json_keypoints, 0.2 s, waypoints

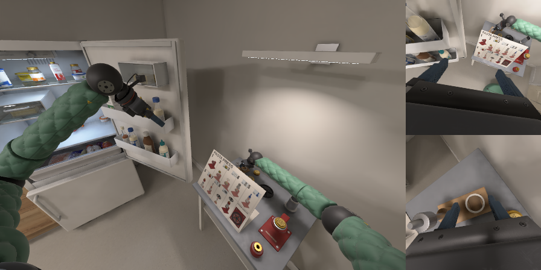R 1016 -165 857, 47 20 -86, 39 -92 0, 66. L 618 323 1437, 52 -28 -81, -56 -82 -8, 110. Base. Camera 153 21 1684, 82 16 -54, 19 -98 0
{"right": {"points": [960.4, -188.8, 960.1, 999.4, -125.5, 856.6, 1033.2, -204.5, 856.6]}, "left": {"points": [554.9, 356.6, 1533.5, 581.2, 269.3, 1431.9, 654.0, 376.5, 1441.7]}, "base": [0.0, 0.0, 0.000]}

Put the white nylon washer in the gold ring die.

{"right": {"points": [960.0, -189.2, 942.1, 999.1, -126.0, 838.6, 1032.8, -205.0, 838.7]}, "left": {"points": [555.0, 356.3, 1533.7, 581.2, 269.2, 1432.0, 654.1, 376.3, 1442.0]}, "base": [0.1, -0.1, 0.000]}
